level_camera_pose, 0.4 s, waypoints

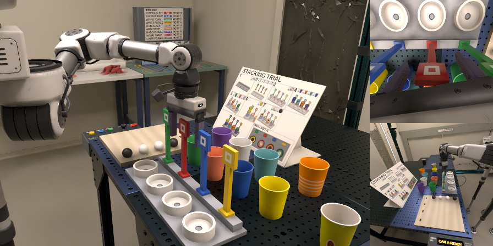R 3 334 793, -1 100 -1, -68 0 74, 93. Base. Camera 492, 0 35 94, 100 -1 0
R501584448499600499432500574093 B500500500

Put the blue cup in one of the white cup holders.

R523587448500600500445500583090
